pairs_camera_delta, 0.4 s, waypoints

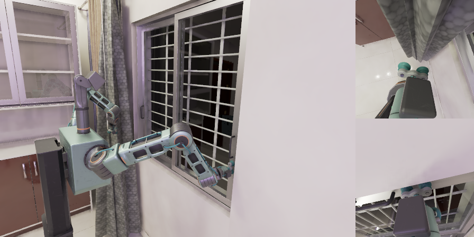R 304 275 1143, 79 -11 60, -3 97 22, 0. L -542 113 1690, -26 60 76, 97 14 22, 40. Camera 1697, 2 -97 -23

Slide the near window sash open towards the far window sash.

R: position x=-4 y=-2 z=+8 rotation rx=-0.3 ry=+0.1 rz=+0.1 | L: position x=+1 y=+1 z=+1 rotation rx=-0.1 ry=+0.0 rz=+0.0
